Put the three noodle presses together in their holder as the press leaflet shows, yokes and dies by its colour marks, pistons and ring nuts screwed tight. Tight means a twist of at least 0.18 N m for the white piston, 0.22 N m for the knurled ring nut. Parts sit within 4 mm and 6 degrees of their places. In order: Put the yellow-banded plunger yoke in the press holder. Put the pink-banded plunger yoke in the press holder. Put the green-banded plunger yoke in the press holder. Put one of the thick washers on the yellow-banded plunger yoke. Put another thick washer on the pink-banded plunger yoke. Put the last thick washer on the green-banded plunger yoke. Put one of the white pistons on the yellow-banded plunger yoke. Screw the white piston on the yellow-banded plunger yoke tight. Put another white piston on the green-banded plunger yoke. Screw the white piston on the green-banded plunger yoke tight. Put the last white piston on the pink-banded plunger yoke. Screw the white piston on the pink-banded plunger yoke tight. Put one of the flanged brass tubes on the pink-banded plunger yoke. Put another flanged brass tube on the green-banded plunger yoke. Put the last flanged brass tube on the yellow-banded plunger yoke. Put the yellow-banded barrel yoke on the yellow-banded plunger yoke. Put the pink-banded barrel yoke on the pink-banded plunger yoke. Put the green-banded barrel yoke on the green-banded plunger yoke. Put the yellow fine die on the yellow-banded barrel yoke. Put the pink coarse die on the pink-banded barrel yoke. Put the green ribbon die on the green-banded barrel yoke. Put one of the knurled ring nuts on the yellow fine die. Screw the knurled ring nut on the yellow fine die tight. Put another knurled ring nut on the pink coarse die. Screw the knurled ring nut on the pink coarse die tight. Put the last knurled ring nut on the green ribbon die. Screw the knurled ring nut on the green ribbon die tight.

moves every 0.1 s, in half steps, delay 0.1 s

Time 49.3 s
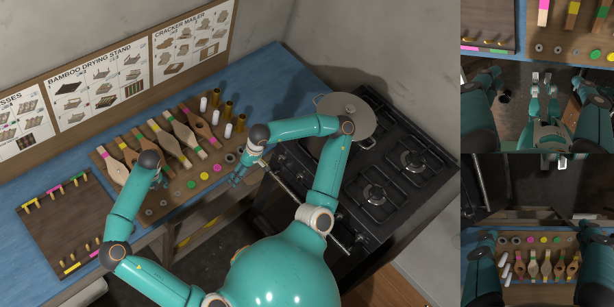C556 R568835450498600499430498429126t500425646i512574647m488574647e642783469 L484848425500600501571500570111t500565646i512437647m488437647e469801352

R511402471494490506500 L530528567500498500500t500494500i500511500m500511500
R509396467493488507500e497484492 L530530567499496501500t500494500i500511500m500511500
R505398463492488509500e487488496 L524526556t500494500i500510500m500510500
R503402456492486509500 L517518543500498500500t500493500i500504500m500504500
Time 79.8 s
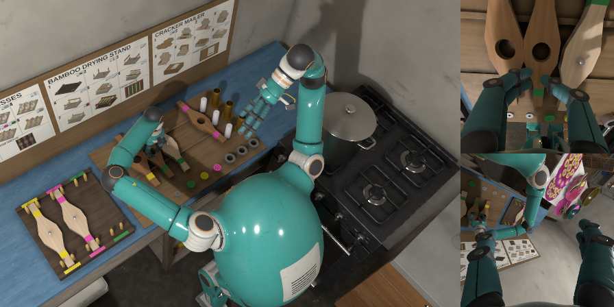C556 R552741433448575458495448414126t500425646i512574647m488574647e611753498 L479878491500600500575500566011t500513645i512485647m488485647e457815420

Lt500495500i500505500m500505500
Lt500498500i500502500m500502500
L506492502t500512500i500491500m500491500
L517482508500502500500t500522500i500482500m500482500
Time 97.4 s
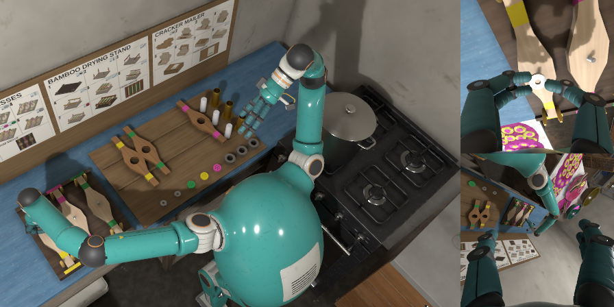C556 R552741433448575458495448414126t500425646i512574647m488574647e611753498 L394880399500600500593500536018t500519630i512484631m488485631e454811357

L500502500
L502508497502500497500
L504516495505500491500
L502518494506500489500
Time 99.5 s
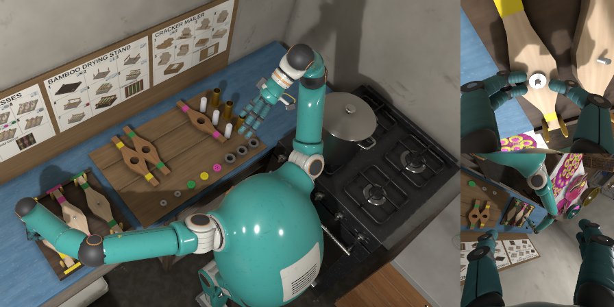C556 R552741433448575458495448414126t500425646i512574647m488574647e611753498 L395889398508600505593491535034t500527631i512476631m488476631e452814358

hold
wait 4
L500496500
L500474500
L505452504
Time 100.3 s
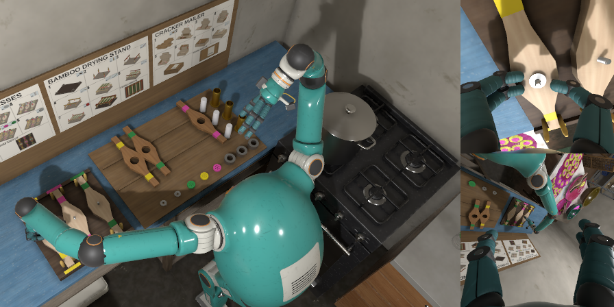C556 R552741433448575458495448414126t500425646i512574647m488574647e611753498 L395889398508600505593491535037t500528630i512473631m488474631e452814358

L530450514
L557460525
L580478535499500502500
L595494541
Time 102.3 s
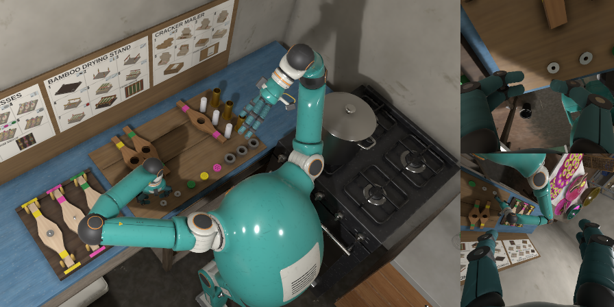C556 R552741433448575458495448414126t500425646i512574647m488574647e611753498 L487882439500600500594500535037t500528630i512473631m488474631e449811376

L519516508e499506524
Le501500506
hold
hold
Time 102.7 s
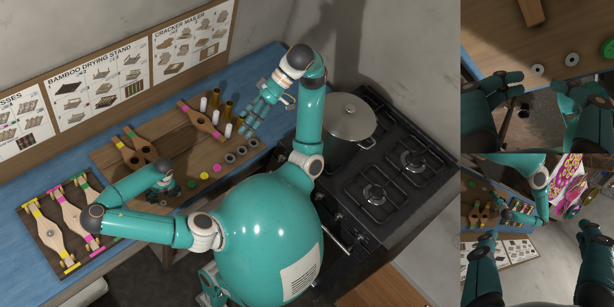C556 R552741433448575458495448414126t500425646i512574647m488574647e611753498 L493885441500600500594500535037t500528630i512473631m488474631e449813383

L502518501
L504534501
L503542500
L503544500
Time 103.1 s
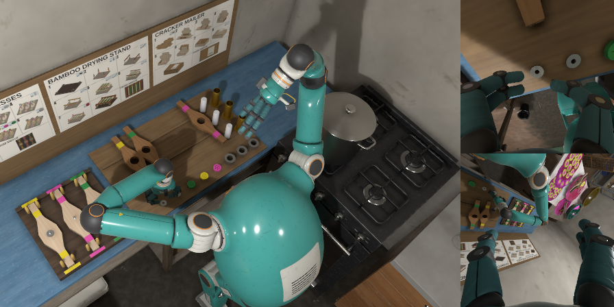C556 R552741433448575458495448414126t500425646i512574647m488574647e611753498 L493888441500600500594500535037t500528630i512473631m488474631e448815384

L502540501
L500532500
L500518500
hold
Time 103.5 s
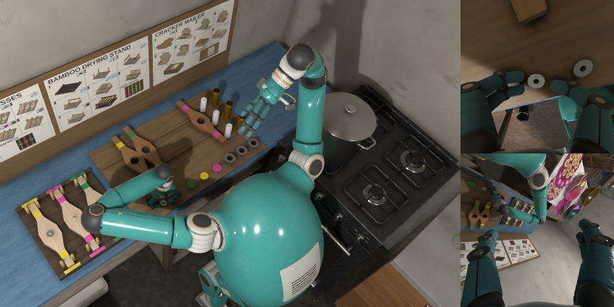C556 R552741433448575458495448414126t500425646i512574647m488574647e611753498 L494897442500600500594500535037t500528630i512473631m488474631e448820386

hold
hold
Lt500494500i500504500m500504500
Lm500505500
Lt500495500i500505500
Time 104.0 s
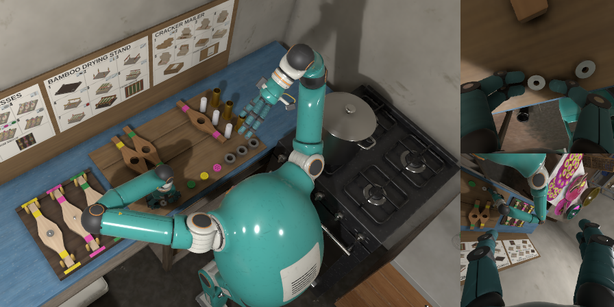C556 R552741433448575458495448414126t500425646i512574647m488574647e611753498 L494897442500600500594500535033t500525629i512475630m488475630e448821386

Li500504500m500505500
Li500504500m500504500
Lt500498500i500504500m500504500
Lt500497500i500504500m500504500
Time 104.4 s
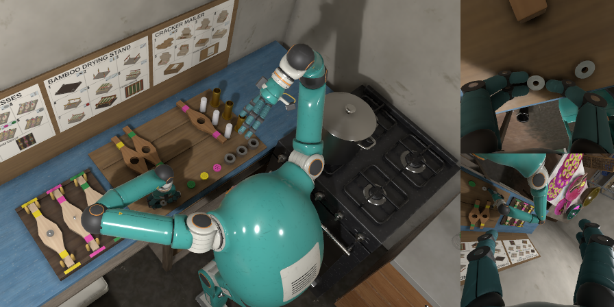C556 R552741433448574458495448414126t500425646i512574647m488574647e611753498 L494897442500600500594500535024t500521629i512480630m488481630e448821386

L500500500i500504501m500504501
Lt500497501i500504501m500504501
Lt500501500i500501500m500499500
Lt500499499m500501499
Lt500498498i500502499m500502499
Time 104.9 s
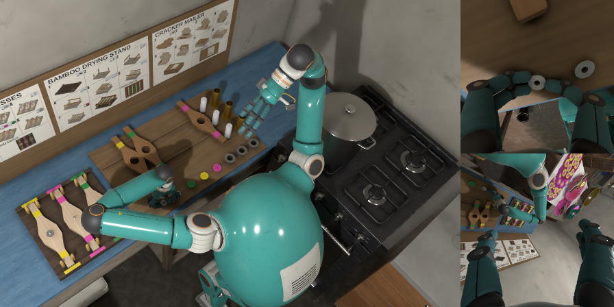C556 R552741433448575458495448414126t500425646i512574647m488574647e611753498 L494897442500600500594500535019t500519630i512484631m488484631e448821386

Lm500502499
L500494500t500497499i500503499m500503499
L500484500
L494474498m500503499
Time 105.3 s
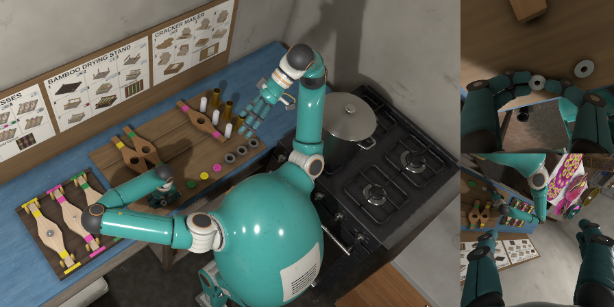C556 R552741433448575458495448414126t500425646i512574647m488574647e611753498 L494897442500600500594500535018t500519629i512484630m488484630e448820386

L482468494t500497499
L454468484
L425474476
L408478471
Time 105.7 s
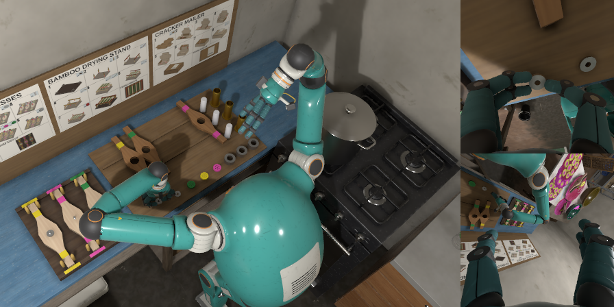C556 R552741433448574458496448414126t500425646i512574647m488574647e611753498 L486890439500600500594500535018t500519629i512484630m488484630e448816379

L404478467
L402476466
L402476469
L402478469
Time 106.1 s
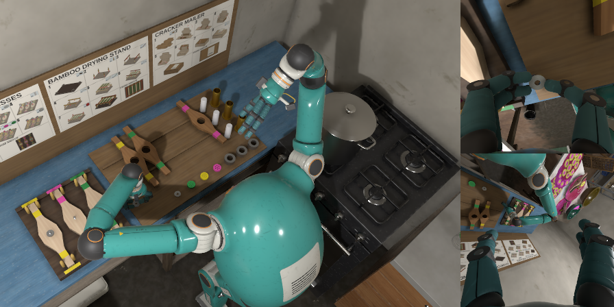C556 R552741433448574458496448414126t500425646i512574647m488574647e611753498 L465885432500600500594500535018t500519629i512484630m488484630e452810362

L402478466
L404480467
L401482468
L401486468
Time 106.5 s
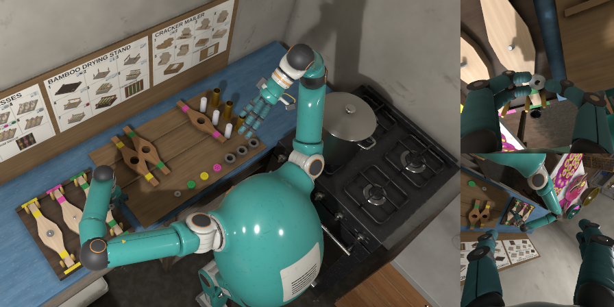C556 R552741433448574458495448414126t500425646i512574647m488574647e611753498 L443880425501600500594500535018t500519629i512484630m488484630e455807353

L401490468
L401494468
L409498469e497498510
L432508477
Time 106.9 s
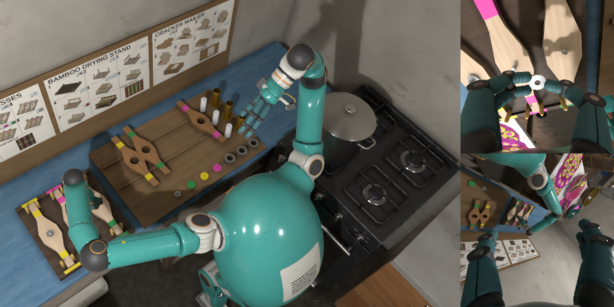C556 R552741433448574458495448414126t500425646i512574647m488574647e611753498 L422878417501600500594499535018t500519629i512484630m488484630e456808352

L457516487
L481514492
hold
hold
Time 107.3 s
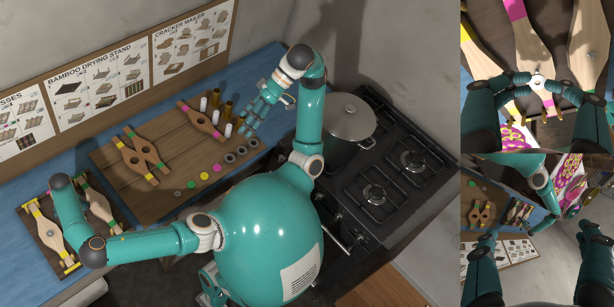C556 R552741433448575458495448414126t500425646i512574647m488574647e611753498 L413880414501600500594500535018t500519629i512484630m488484630e455808355

L502500501
hold
hold
L499510502502500497500
L499518502506500492500
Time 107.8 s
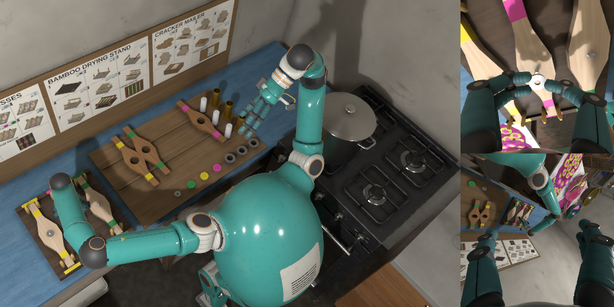C556 R552741433448575458495448414126t500425646i512574647m488574647e611753498 L414880415500600500594500535018t500519629i512484630m488484630e455808355

L499520502506500489500
L497518500505498491500
L500520500
L501522498
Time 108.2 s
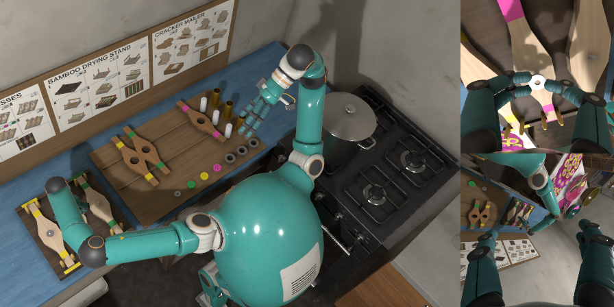C556 R552741433448575458495448414126t500425646i512574647m488574647e611753498 L413884415507600504593492536018t500519629i512484630m488484630e454810356

L500524500
L500524500
L500514500
L500504500
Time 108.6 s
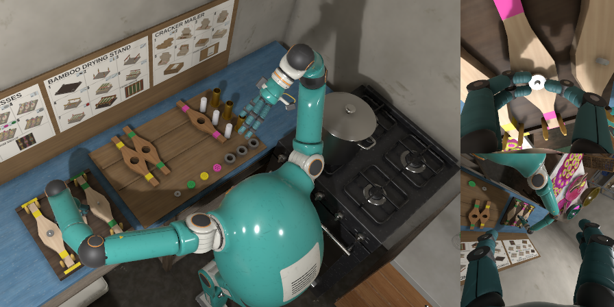C556 R552741433448575458495448414126t500425646i512574647m488574647e611753498 L413889415507600504593492536018t500519629i512484630m488484630e453811357

L500500500
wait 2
Lt500499500i500501500m500501500
Lt500501500i500499500m500499500
Lt500502500i500498500m500498500
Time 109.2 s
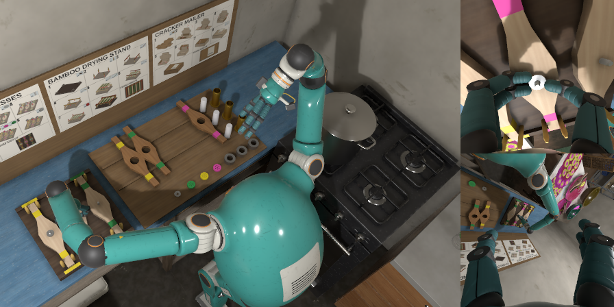C556 R552741433448575458495448414126t500425646i512574647m488574647e611753498 L413890415507600504593492536018t500519629i512484630m488484630e453811357

Lt500504500i500496500m500496500
Lt500508501i500490500m500490500
hold
Lt500504500
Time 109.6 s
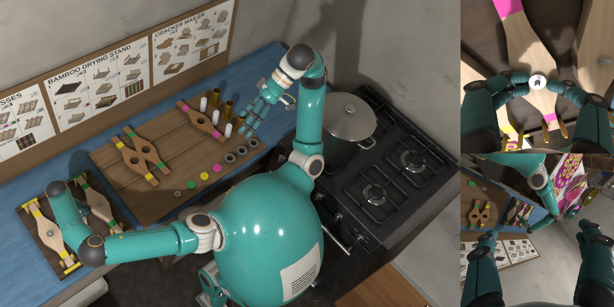C556 R552741433448575458495448414126t500425646i512574647m488574647e611753498 L413890415507600504593492536027t500523630i512480630m488480631e453811357

hold
hold
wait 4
L500496500
L500476500
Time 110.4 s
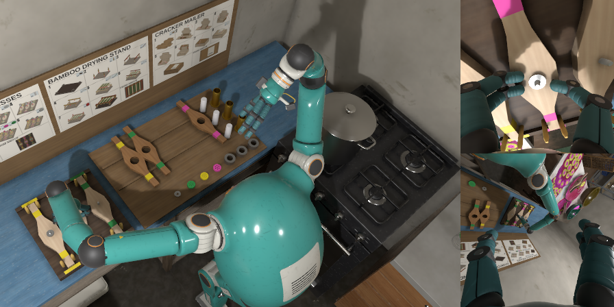C556 R552741433448575458495448414126t500425646i512574647m488574647e611753498 L413890415507600504593492536037t500527630i512474630m488474631e453811357

L503454502500502500500
L525450510
L550458521500504500500
L572476529499506502500
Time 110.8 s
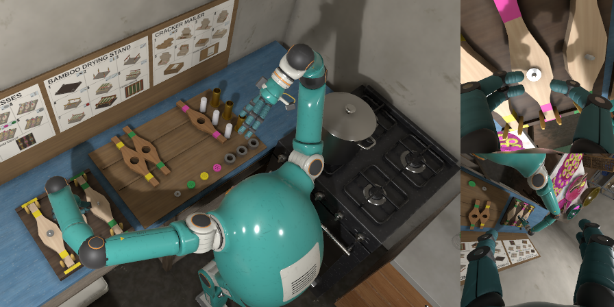C556 R552741433448575458495448414126t500425646i512574647m488574647e611753498 L416882416507600504593492535037t500527630i512474630m488474631e455809355

L588492536499508502500
L594500539499508502500
L594500539499508502500
L596502537500508500500
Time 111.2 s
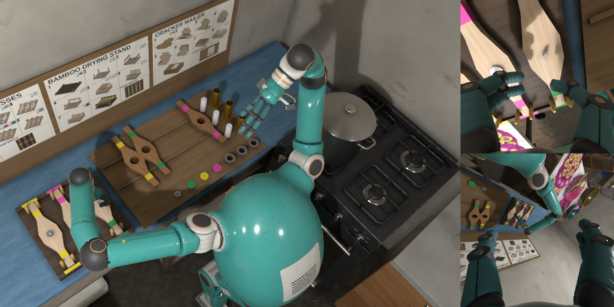C556 R552741433448575458495448414126t500425646i512574647m488574647e611753498 L434879423505600503595494530037t500527630i512474630m488474631e456807353

L596502537500508500500
L596504540499508502500
L594504539499506502500e486500540
L594504539499506502500
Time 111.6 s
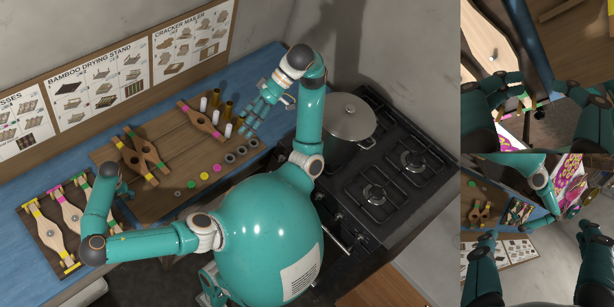C556 R552741433448575458495448414126t500425646i512574647m488574647e611753498 L455880432503600502597496524037t500527630i512474630m488474631e454808358

L594502539499508502500
L594504539500508500500
L594504539500508500500
L596504537499508502500
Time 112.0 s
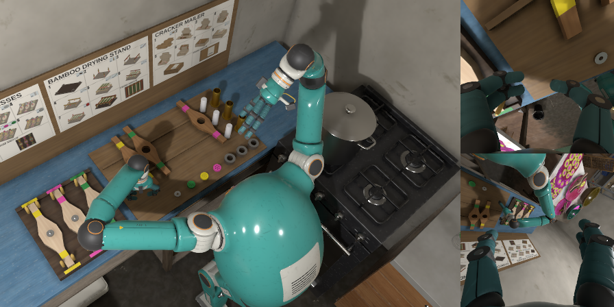C556 R552741433448575458495448414126t500425646i512574647m488574647e611753498 L476880440502600501598498519037t500527630i512474630m488474631e450810371

L594504539499508502500
L592504539499508502500e502508604
L584506533499506502500
L563514524500506500500
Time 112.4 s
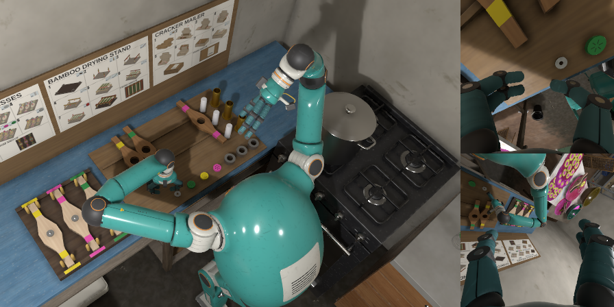C556 R552741433448575458495449414126t500425646i512574647m488574647e611753498 L497881449500600500599500513037t500527630i512474630m488474631e449813392

L539522515500504500500
L518514506
L504506501
hold
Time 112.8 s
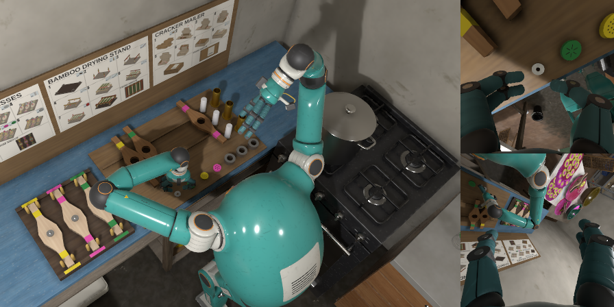C556 R552741433448575458495448414126t500425646i512574647m488574647e611753498 L506885453500600500599501510037t500527630i512474630m488474631e451816405

L500500500
L500502500
L502516501
L503532502
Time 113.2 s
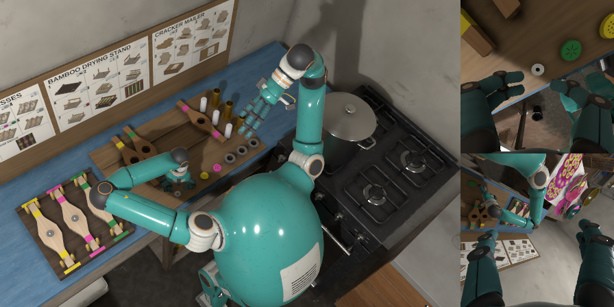C556 R552741433448575458495448414126t500425646i512574647m488574647e611753498 L506885453500600500599500510037t500527630i512474630m488474631e451816404

L503540502
L502544501
L500540500
L502530501
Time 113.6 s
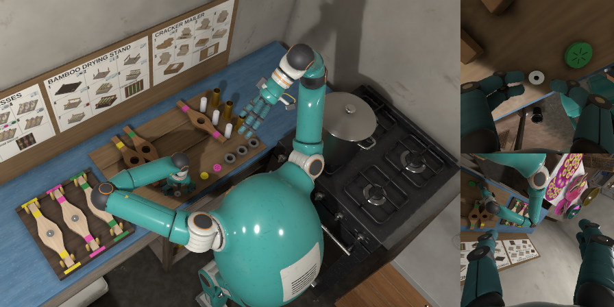C556 R552741433448575458495448414126t500425646i512574647m488574647e611753498 L507894453500600500599500510037t500527630i512474630m488474631e451821406

L501518498
hold
hold
L500502500t500494500i500505500m500505500
Le500494503
